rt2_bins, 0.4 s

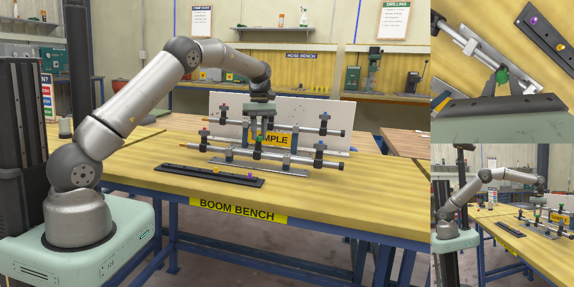R 335 561 117, 7 -8 -99, -73 -68 0, 27. Base. Camera 559 -529 372, -32 91 -25, 94 34 4

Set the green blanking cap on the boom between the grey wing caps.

0 128 128 128 128 128 91 164 128 128 128
